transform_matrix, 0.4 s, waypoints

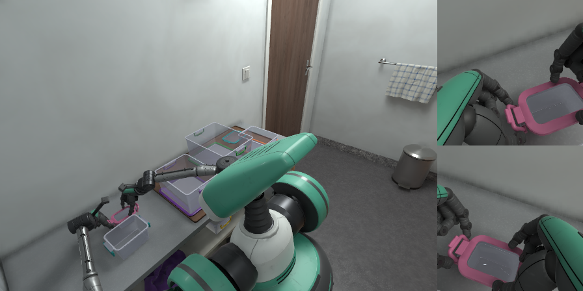R 690 132 69, 0 42 -91, 100 0 0, 33, tips 15 14 124, 15 80 125, 6 44 74, -10 40 66, -22 39 59. L 694 217 54, 0 -42 -91, -100 -1 0, 24, tips 14 -19 124, 15 -73 125, 6 -44 69, -10 -41 61, -21 -40 56. Base. Camera -167 347 866, 61 -58 -54, -71 -70 -6
right matrix: 0.005 1.000 -0.001 0.690 0.907 -0.004 0.420 0.132 0.420 -0.003 -0.907 0.069; gripper: 0.033; thumb: 0.015 0.014 0.124; index: 0.015 0.080 0.125; middle: 0.006 0.044 0.074; ring: -0.010 0.040 0.066; little: -0.022 0.039 0.059
left matrix: 0.008 -1.000 0.003 0.694 -0.906 -0.008 -0.422 0.217 0.422 0.001 -0.906 0.054; gripper: 0.024; thumb: 0.014 -0.019 0.124; index: 0.015 -0.073 0.125; middle: 0.006 -0.044 0.069; ring: -0.010 -0.041 0.061; little: -0.021 -0.040 0.056
base: 0.000 0.000 0.000

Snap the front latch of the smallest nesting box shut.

right matrix: 0.006 1.000 -0.004 0.690 0.907 -0.004 0.420 0.132 0.420 -0.006 -0.907 0.068; index: 0.015 0.079 0.126; little: -0.021 0.039 0.059
left matrix: 0.007 -1.000 0.002 0.694 -0.906 -0.007 -0.423 0.214 0.423 0.002 -0.906 0.055; gripper: 0.009; thumb: 0.015 -0.024 0.123; index: 0.015 -0.069 0.124
